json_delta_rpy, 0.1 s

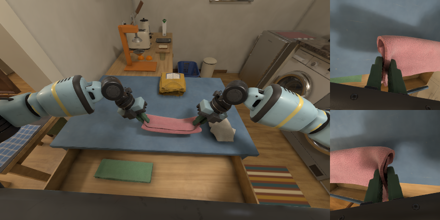R 495 -128 901, 0 43 -90, -1 -90 -43, 10. L 497 113 902, 1 -44 -90, 0 -90 44, 11. Base. Head 3 48. Camera 183 4 1332, 67 3 -74, 5 -100 0

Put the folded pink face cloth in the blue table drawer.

{"right": {"position": {"x": -12.6, "y": -7.2, "z": 0.2}, "grip": 0.05}, "left": {"position": {"x": -13.5, "y": -7.0, "z": 0.3}, "grip": 0.05}}
